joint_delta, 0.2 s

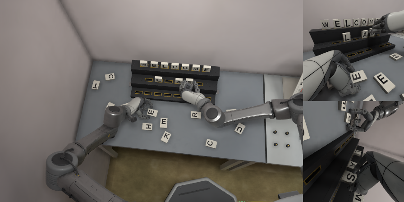R joints 56 37 -93 100 -29 -58 34, 679 -29 958, 89 -28 -36, 31 95 2, 17, tips 15 28 134, 17 73 136, 7 49 67, -12 47 60. L joints 58 60 -101 88 -3 12 116, 606 187 867, -24 -49 -84, -89 45 0, 26, tips 14 -22 134, 16 -79 135, 7 -47 80, -11 -44 71. Torso joints 814. Base. Camera 198 185 2088, 35 -1 -94, -19 -98 -6

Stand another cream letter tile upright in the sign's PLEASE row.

R499501501500502503501485t499505498i501495498m500500500r500499500 L499500501500500500500498t501498500i500502500m500500500r500500500 B500500500
